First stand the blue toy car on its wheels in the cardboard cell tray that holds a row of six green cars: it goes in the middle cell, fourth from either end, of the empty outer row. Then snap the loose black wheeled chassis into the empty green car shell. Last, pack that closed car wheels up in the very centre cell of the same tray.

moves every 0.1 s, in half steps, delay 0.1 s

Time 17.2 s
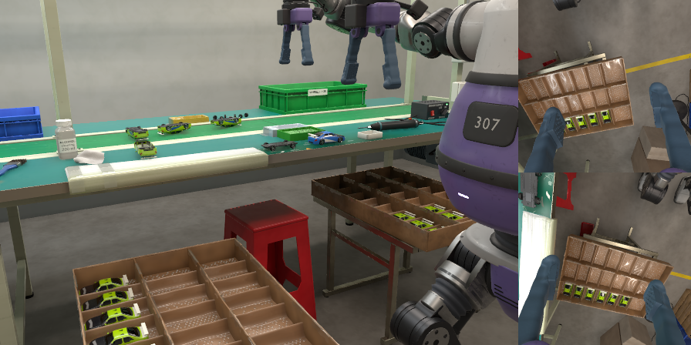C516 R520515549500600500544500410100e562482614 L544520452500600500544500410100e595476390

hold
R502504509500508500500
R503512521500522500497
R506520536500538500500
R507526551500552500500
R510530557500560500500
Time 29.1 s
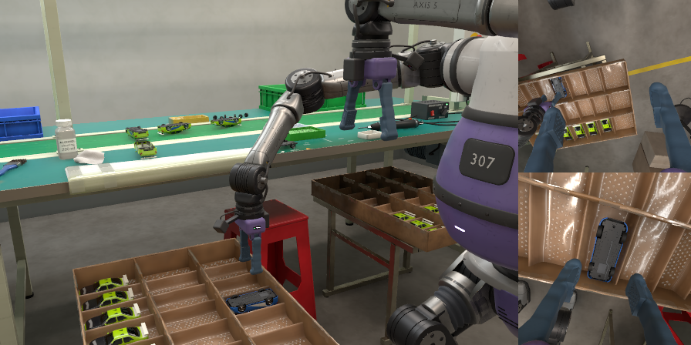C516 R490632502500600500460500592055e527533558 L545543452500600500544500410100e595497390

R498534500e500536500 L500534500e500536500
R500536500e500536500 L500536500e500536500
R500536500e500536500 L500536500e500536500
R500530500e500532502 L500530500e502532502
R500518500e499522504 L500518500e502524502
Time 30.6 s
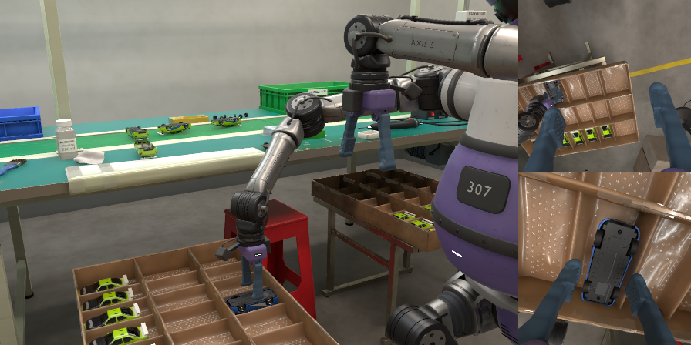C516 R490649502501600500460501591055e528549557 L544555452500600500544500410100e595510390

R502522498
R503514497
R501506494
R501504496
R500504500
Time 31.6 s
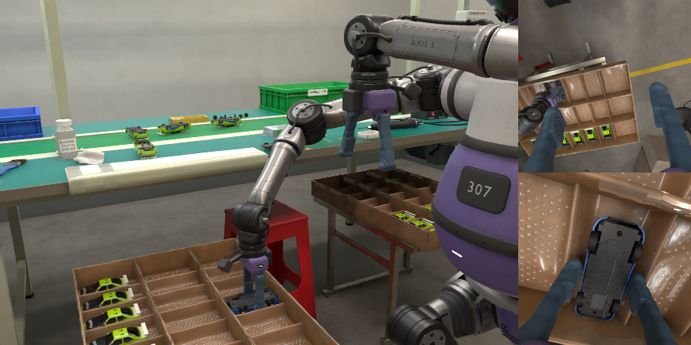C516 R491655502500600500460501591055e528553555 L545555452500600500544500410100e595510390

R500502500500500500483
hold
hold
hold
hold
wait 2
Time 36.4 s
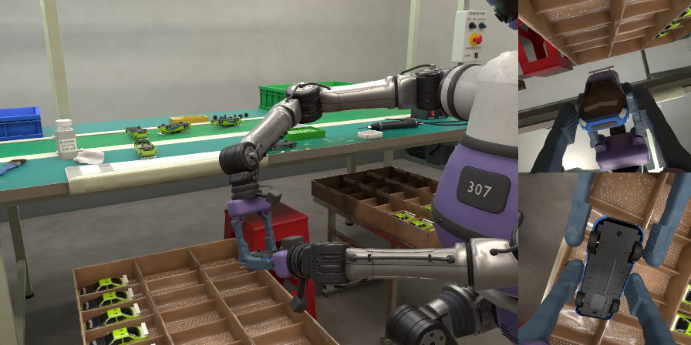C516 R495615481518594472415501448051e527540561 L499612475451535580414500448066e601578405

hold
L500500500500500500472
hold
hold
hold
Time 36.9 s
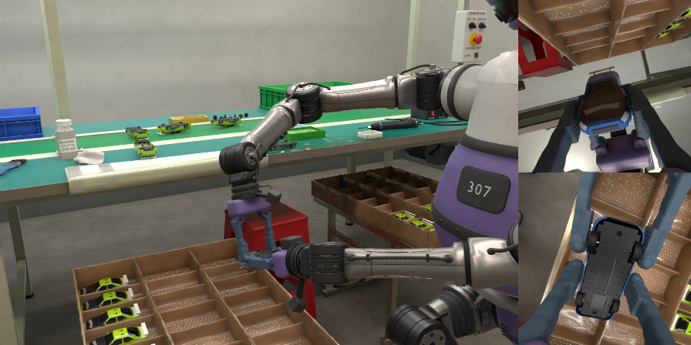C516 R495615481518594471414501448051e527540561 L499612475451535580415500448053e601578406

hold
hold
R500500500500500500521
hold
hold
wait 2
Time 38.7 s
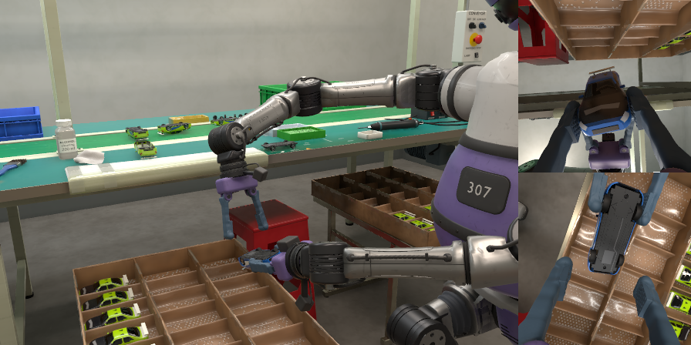C516 R488605492518594471415500448075e528537569 L499612475451535580422525442052e600577405

L500500500548466423500e495486493
L500500498548466421500
L500500498548466421500
R500500500 L500500500548464421500
L500500500548464421500e493484492
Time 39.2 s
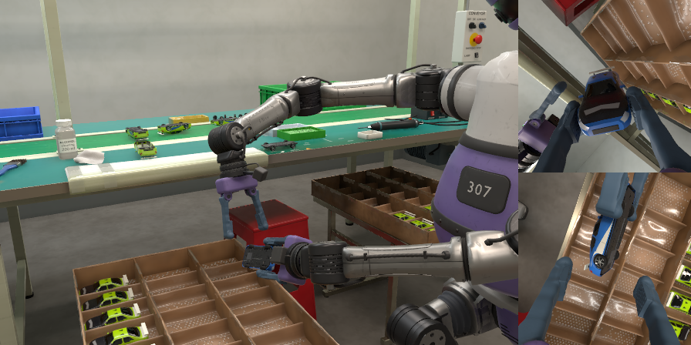C516 R488605492518594471415500448075e528537569 L499612475451535580484587453052e599574404

L500498500550466421500
L500498500550466421500
L500500500548466421500
L500500498548466421500e500502498
L500500500548466423500
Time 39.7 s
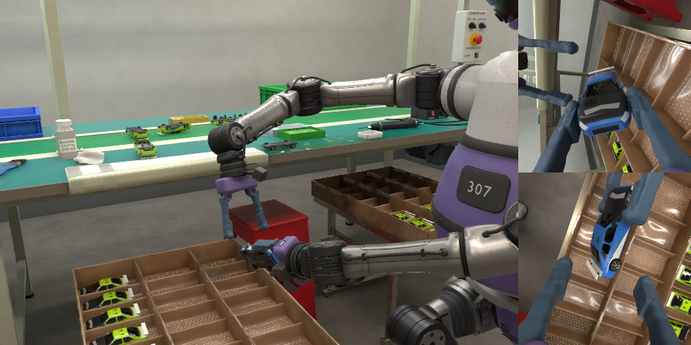C516 R488605492518594471415500448075e528537569 L499612475451535580555584497052e597570403

L500500500545468428500e502504500
L500498500541470435500
L502500500535474442500e502504500
L500498500528480455500
L500498500519486469500
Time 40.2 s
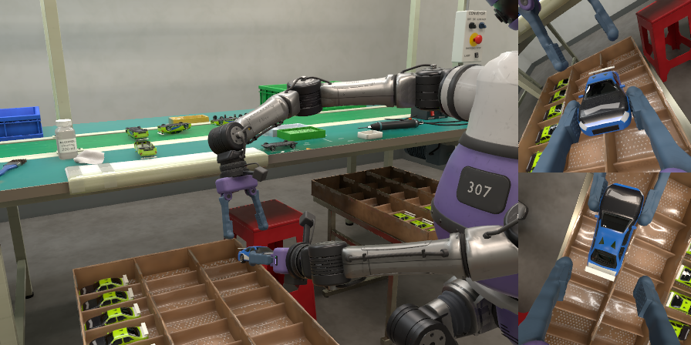C516 R488605492518594471415500448075e528537569 L499612475451535580587517546052e598571402

L500500500510494484500
hold
hold
hold
R505518489
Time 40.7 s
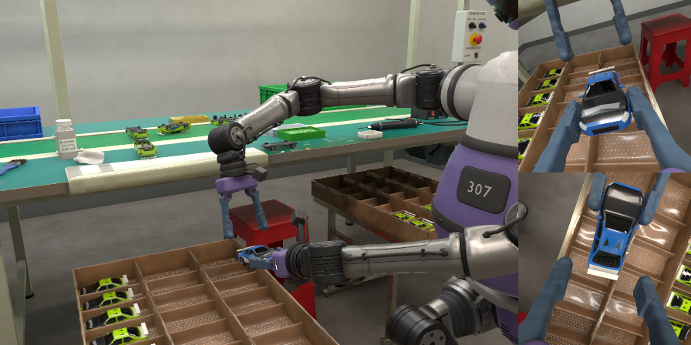C516 R488605492518594471415500448075e528537569 L499612475451535580585500552052e598571403

R509534479500500498497
R511542480
R510540484500500500495
R509536486e499510487
R507532489e499508487
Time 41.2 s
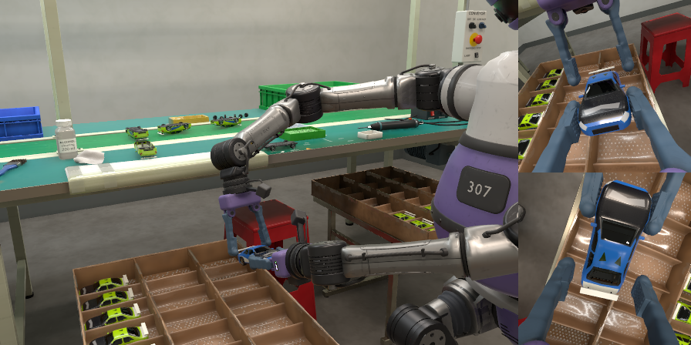C516 R491615488519594471415501447070e528541565 L499612475451535580586500552052e598571403

R503518495
R502506498
hold
R500500500500500500468
hold
hold
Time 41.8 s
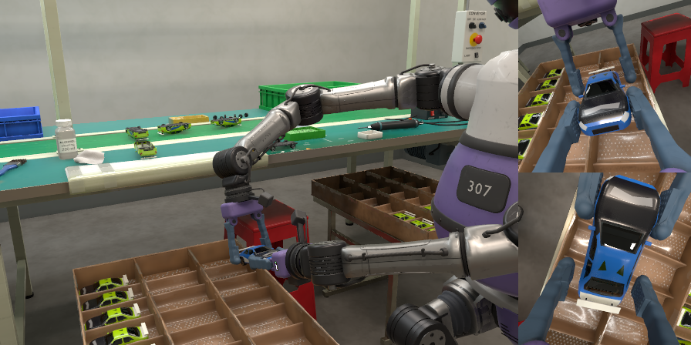C516 R491618487519594471415501447070e528542563 L499612475451535580586500552052e598571403

hold
hold
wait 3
L500500500500500500526
hold
hold
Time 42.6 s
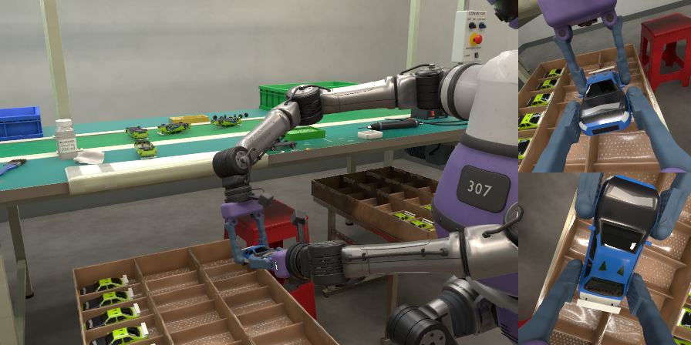C516 R491618487519594471415501447051e528542563 L499612475451535580586500552052e598571403

hold
hold
L500500500
L506496491
L516488475
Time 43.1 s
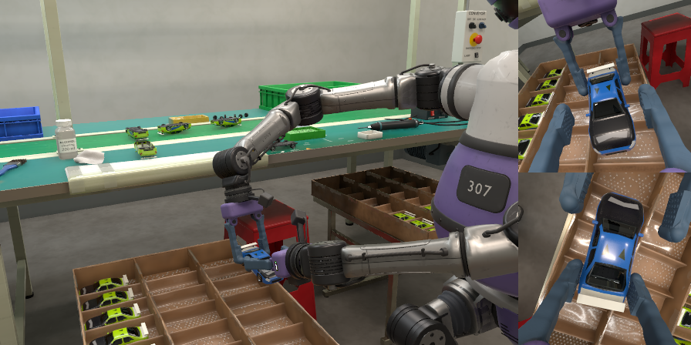C516 R491618487519594471415501447051e528542563 L499612475451535580586500552078e598571403

R500498500 L528480457
L540472441
R500502502502508500500 L551464436e543476409
R501508506503520503500 L559458437e549470410
R504514511505532503500 L566454445e553468418
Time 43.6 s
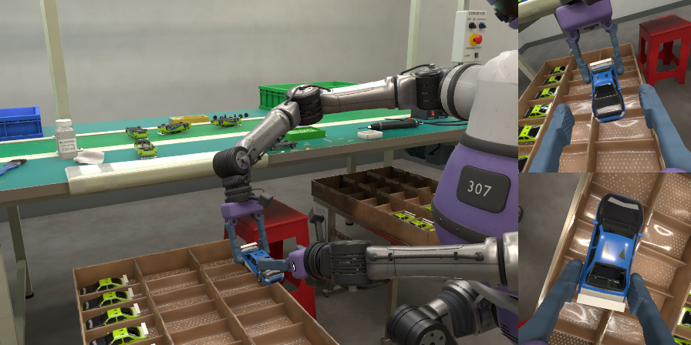C516 R491618487518594471414501450051e528542564 L508606462451535580585500552078e605567385

R505518515507544504500 L569450450e558464423
R504522519510552502500 L570454454e558462431
R504522519512556501500 L565454457
R503522521512556501500 L555460463
R506524520512556501500 L543472473
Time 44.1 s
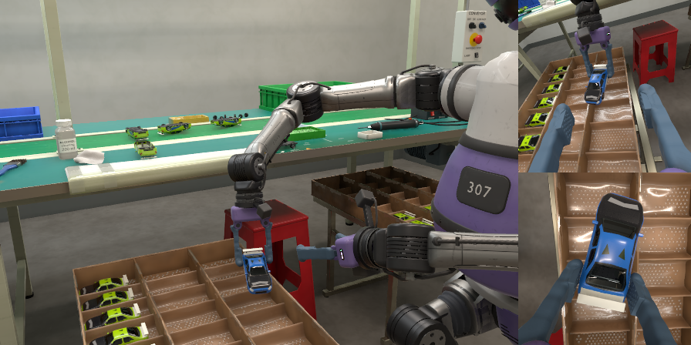C516 R492624491504597475401501490051e529540569 L526593448451535580585500553078e621557364

R508524520511556498500e497490495 L526482485
R506522520511556496500e497492493 L510492494
R505522522512556494500
R508524520512556494500
R508524520510556494500
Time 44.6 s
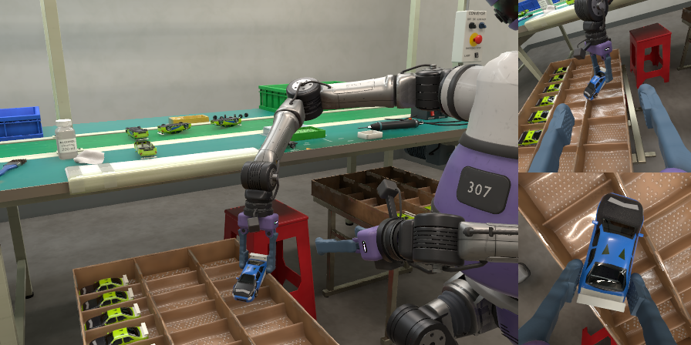C516 R494630497495599486409502542051e528539568 L532589444451535580585500552078e627554360

R508524520510556492500
R508522520508554492500
R506520518506552491500
R507518516506546491500
R506516512504536493500
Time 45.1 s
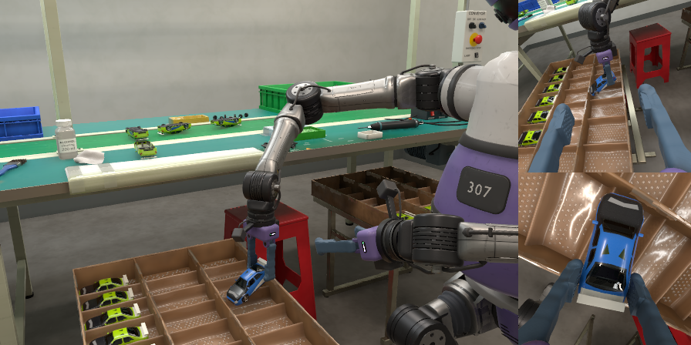C516 R496637502499600497443502582051e528542566 L532589444451535580586500552078e627554360

R503508507501522496500
R501502504
hold
hold
hold
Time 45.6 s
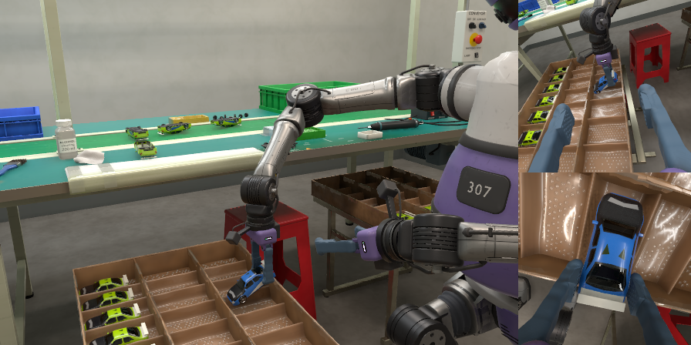C516 R497639504502600498459502591051e528543566 L532589444451535580586500552078e627554360

R497522497502500502500
R493542496e496516472
R494548499e497520475 L500502500
R496540499502500502500
R502534500
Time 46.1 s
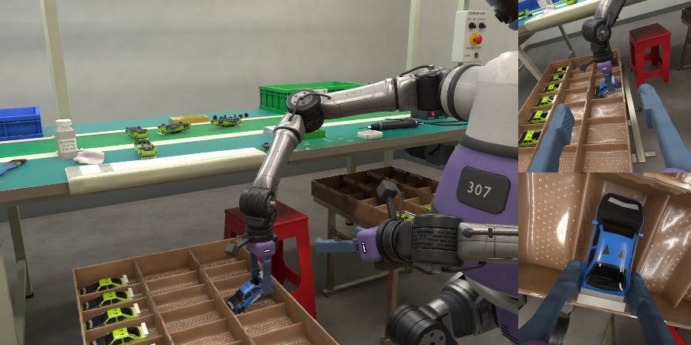C516 R496646504501600499459501591051e528546562 L532589444451535580586500552078e627554360

R504528501
R505526503
R505524503
R504514501
R502506500500500500510
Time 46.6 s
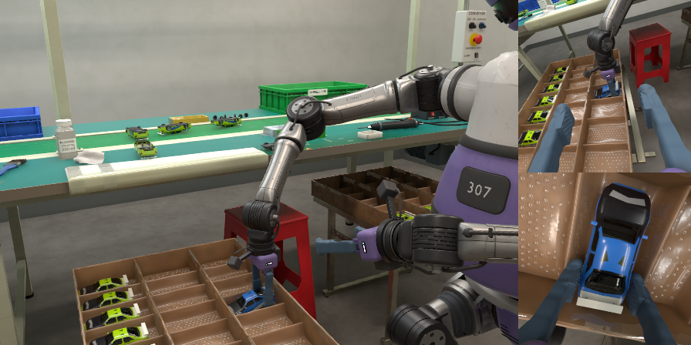C516 R497655504501600500459500591051e528551559 L532589444451535580586500552078e627554360

R500500500500500500505
R500500500
hold
hold
hold
R500476500
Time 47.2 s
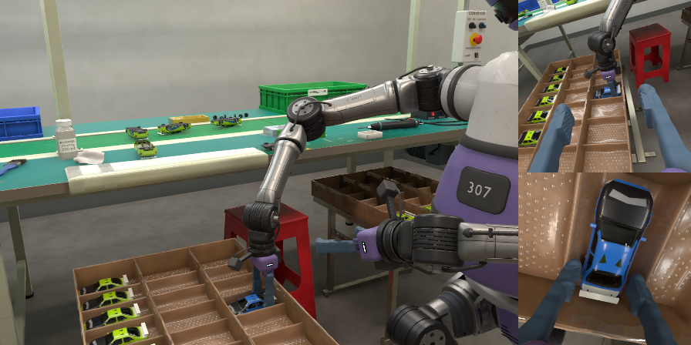C516 R497656504500600500459500591055e529551559 L532589444451535580586500552078e627554360

R500450500
R497424503
R492410508
R480402518497502505500
R467404528493504513500
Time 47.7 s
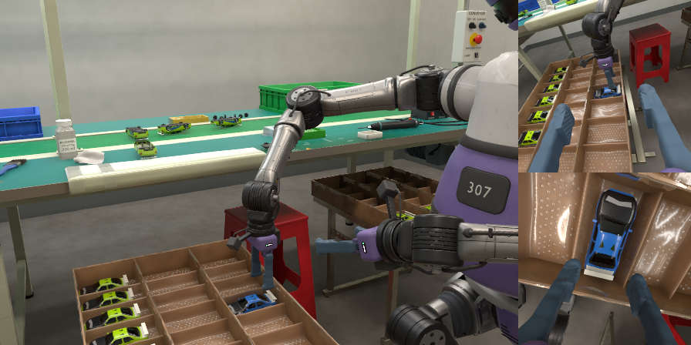C516 R496640505500600500459500591057e528543565 L532589444451535580586500552078e627554360

R459410536492504517500
R456414539494504517500e518456555
R454416539494506517500e522458550
R452416541492506517500
R452416542492504517500 L500500500
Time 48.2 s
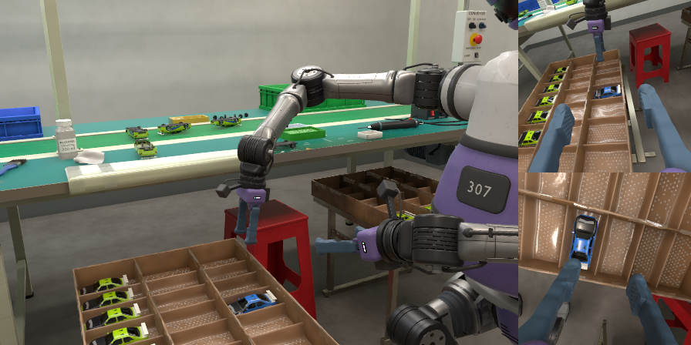C516 R485615515484599493463500593057e533530581 L532589444451535580586500552078e627554360

R454414541494504519500
R454414541494504519500
R452414542494504519500
R451416544494506519500
R451420546494506519500
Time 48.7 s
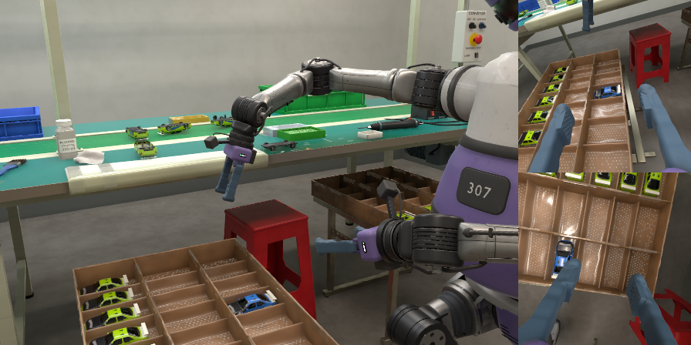C516 R472591526467594487466501594057e541525594 L532589444451535580586500552078e627554360

R447426554496504520500e523490528
R444434559495506521500e520490523
R441442565493506521500e520498523
R437452572493506521500e521502523
R436464578493506523500
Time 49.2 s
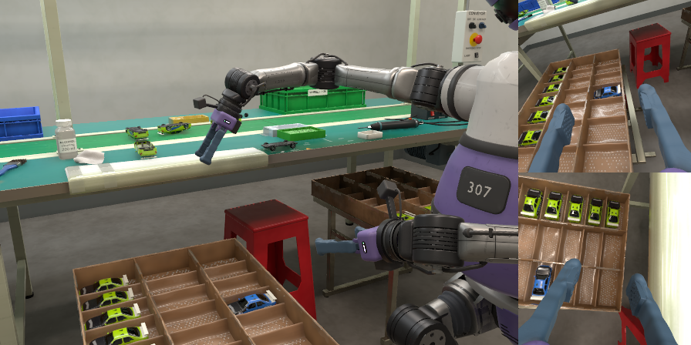C516 R457571542449585484471500596057e547523602 L532589444451535580586500552078e627554360

R437474582495504523500
R438486585495504521500
R438496585495506521500
R438502587495506521500
R438506587496506520500
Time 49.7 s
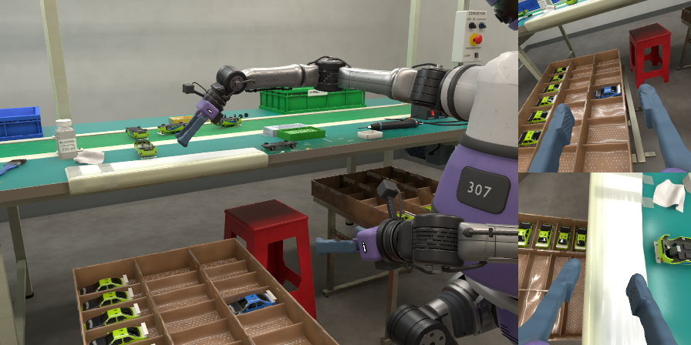C516 R441565562434573483475501597057e551526606 L532589444451535580586500552078e627554360

R440508587496506520500
R440508585498504520500
R442508583498504520500
R444506576496504520500
R455506562497504516500
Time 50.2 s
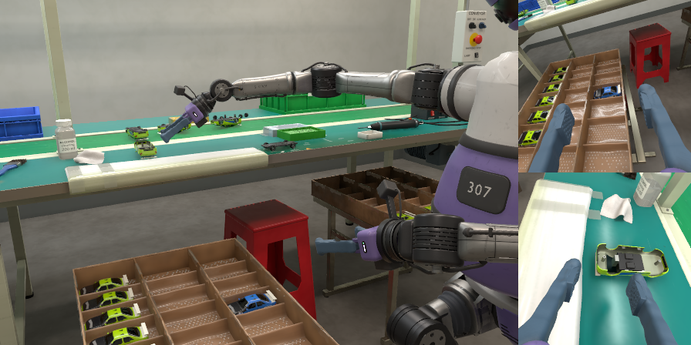C516 R423567588420558483480500598057e547530603 L532589444451535580586500552078e627554360

R468506542500504510500
R483502521501502506500
hold
hold
hold
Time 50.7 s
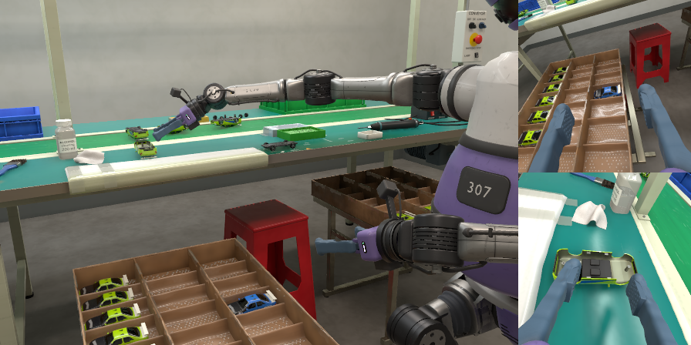C516 R416568599415550484482500598057e542534597 L532589444451535580586500552078e627554360

R489510495499498506500
R477518491497496512500
R477524491498498510500
R486522497499500506500
R490522498
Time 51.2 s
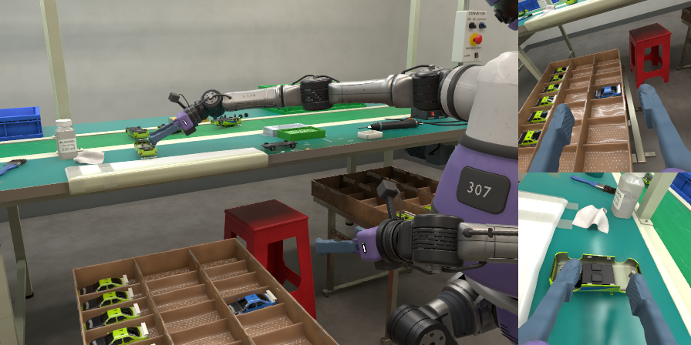C516 R413571597413545482480500598057e539538592 L532589444451535580586500552078e627554360

R490522498
R494514499
hold
hold
R500500500500500500485
